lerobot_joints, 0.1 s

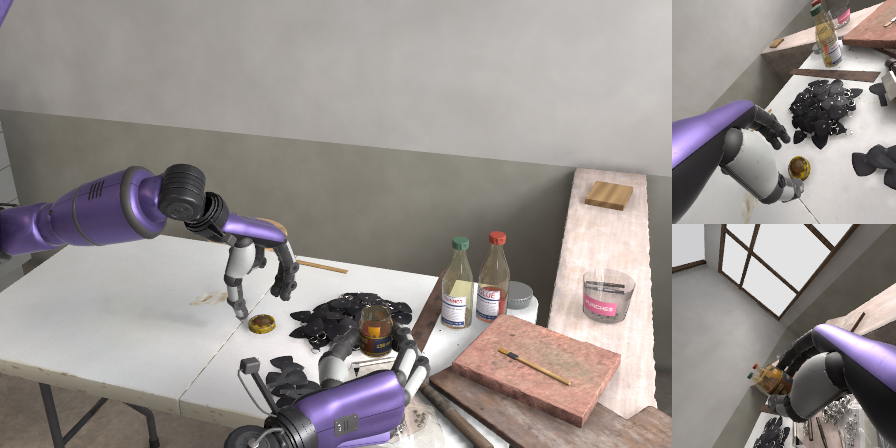R joints 17 8 -54 102 -59 -41 159, 741 139 170, 58 82 -1, 82 -58 2, 50, tips 26 43 218, 42 118 219, 11 119 219, -17 75 98, -39 73 89. L joints 13 51 -16 124 24 -87 55, 661 517 69, 0 0 -100, -93 -36 0, 86, tips 26 -26 218, 42 -138 219, 10 -138 219, -17 -70 116, -37 -68 104. Torso joints 464. Camera 219 -827 935, 38 81 -44, 90 -43 -2
{"right_j1.pos": 16.9, "right_j2.pos": 8.2, "right_j3.pos": -54.4, "right_j4.pos": 101.6, "right_j5.pos": -59.0, "right_j6.pos": -40.7, "right_j7.pos": 159.2, "right_grip.pos": 30, "right_thumb_x.pos": 26.2, "right_thumb_y.pos": 42.6, "right_thumb_z.pos": 217.5, "right_index_x.pos": 41.7, "right_index_y.pos": 118.4, "right_index_z.pos": 219.4, "right_middle_x.pos": 11.4, "right_middle_y.pos": 118.9, "right_middle_z.pos": 218.8, "right_ring_x.pos": -17.4, "right_ring_y.pos": 74.6, "right_ring_z.pos": 97.9, "right_little_x.pos": -38.9, "right_little_y.pos": 73.1, "right_little_z.pos": 88.9, "left_j1.pos": 13.1, "left_j2.pos": 51.0, "left_j3.pos": -16.5, "left_j4.pos": 124.1, "left_j5.pos": 23.9, "left_j6.pos": -86.7, "left_j7.pos": 55.0, "left_grip.pos": 51, "left_thumb_x.pos": 26.4, "left_thumb_y.pos": -25.6, "left_thumb_z.pos": 217.8, "left_index_x.pos": 41.7, "left_index_y.pos": -137.9, "left_index_z.pos": 219.2, "left_middle_x.pos": 10.5, "left_middle_y.pos": -137.8, "left_middle_z.pos": 219.0, "left_ring_x.pos": -17.2, "left_ring_y.pos": -70.3, "left_ring_z.pos": 115.7, "left_little_x.pos": -37.2, "left_little_y.pos": -68.4, "left_little_z.pos": 104.4, "t1.pos": 463.5}

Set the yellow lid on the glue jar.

{"right_j1.pos": 16.9, "right_j2.pos": 8.2, "right_j3.pos": -54.4, "right_j4.pos": 101.6, "right_j5.pos": -59.0, "right_j6.pos": -40.6, "right_j7.pos": 159.3, "right_grip.pos": 21, "right_thumb_x.pos": 29.2, "right_thumb_y.pos": 71.9, "right_thumb_z.pos": 210.4, "right_index_x.pos": 39.9, "right_index_y.pos": 102.6, "right_index_z.pos": 215.6, "right_middle_x.pos": 9.9, "right_middle_y.pos": 103.6, "right_middle_z.pos": 213.8, "right_ring_x.pos": -17.6, "right_ring_y.pos": 75.0, "right_ring_z.pos": 97.5, "right_little_x.pos": -37.6, "right_little_y.pos": 73.1, "right_little_z.pos": 88.8, "left_j1.pos": 12.8, "left_j2.pos": 50.8, "left_j3.pos": -16.7, "left_j4.pos": 123.9, "left_j5.pos": 23.3, "left_j6.pos": -86.4, "left_j7.pos": 55.2, "left_grip.pos": 48, "left_thumb_x.pos": 26.4, "left_thumb_y.pos": -29.7, "left_thumb_z.pos": 217.7, "left_index_x.pos": 41.7, "left_index_y.pos": -133.9, "left_index_z.pos": 219.2, "left_middle_x.pos": 11.5, "left_middle_y.pos": -133.8, "left_middle_z.pos": 219.0, "left_ring_x.pos": -17.4, "left_ring_y.pos": -70.3, "left_ring_z.pos": 115.9, "left_little_x.pos": -36.7, "left_little_y.pos": -68.4, "left_little_z.pos": 104.3, "t1.pos": 463.5}
